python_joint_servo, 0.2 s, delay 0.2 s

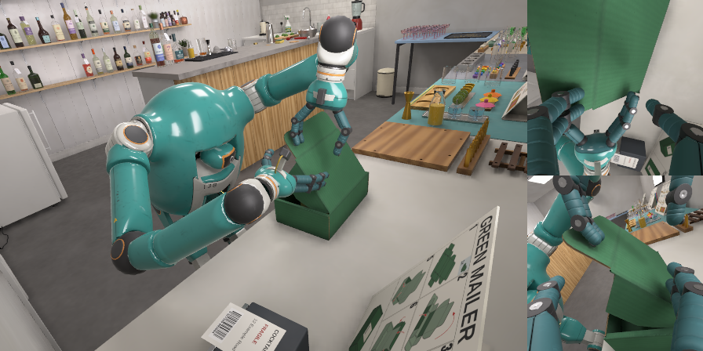R joints 77 44 -19 92 127 -75 54, 491 -5 982, -30 94 -16, 91 24 -34, 126, tips 0 -75 145, 12 74 147, -12 75 146. L joints 136 48 -71 73 -63 104 78, 526 40 1032, -13 -15 -98, 95 26 -17, 79, tips 0 49 146, 12 -47 147, -12 -48 147. Torso joints 343. Base. Camera 952 -505 1326, -67 58 -47, 69 72 -11
right.servo_j([1.338, 0.763, -0.337, 1.614, 2.224, -1.318, 0.944])
right.gripper.move(0.126)
right.move_thumb(0.000, -0.075, 0.145)
right.move_index(0.012, 0.074, 0.147)
right.move_middle(-0.012, 0.075, 0.146)
left.servo_j([2.371, 0.830, -1.242, 1.279, -1.094, 1.811, 1.366])
left.gripper.move(0.079)
left.move_thumb(0.000, 0.049, 0.146)
left.move_index(0.012, -0.047, 0.147)
left.move_middle(-0.012, -0.048, 0.147)
torso.move(0.343)
base.move(0.000, 0.000, 0.000)

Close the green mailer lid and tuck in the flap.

right.servo_j([1.346, 0.746, -0.344, 1.381, 2.199, -1.512, 0.633])
right.move_thumb(0.000, -0.075, 0.146)
right.move_middle(-0.012, 0.074, 0.147)
left.servo_j([2.370, 0.832, -1.242, 1.282, -1.094, 1.810, 1.366])
left.gripper.move(0.081)
left.move_thumb(0.000, 0.048, 0.146)
left.move_index(0.012, -0.050, 0.146)
